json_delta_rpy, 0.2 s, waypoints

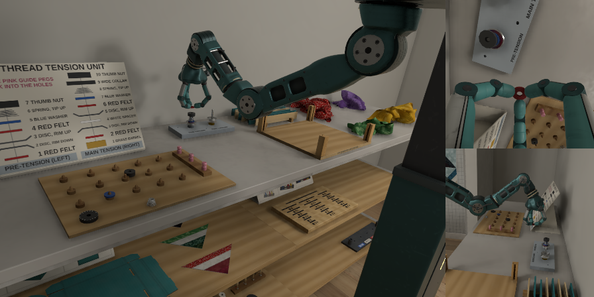R 652 79 125, 0 0 -100, -98 21 0, 18, tips 0 -18 137, 15 9 136, -15 9 136. Base. Camera -267 725 431, 69 -62 -37, -63 -77 9

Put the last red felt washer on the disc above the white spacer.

{"arm": {"position": {"x": 21.9, "y": -49.5, "z": -0.1}, "rotation": {"roll": 0.0, "pitch": 0.0, "yaw": -5.5}, "grip": 0.02, "thumb": {"thumb_x": 0.0, "thumb_y": 1.6, "thumb_z": -1.3}, "index": {"index_x": -3.8, "index_y": -1.9, "index_z": -2.5}, "middle": {"middle_x": 3.9, "middle_y": -1.9, "middle_z": -2.2}}}
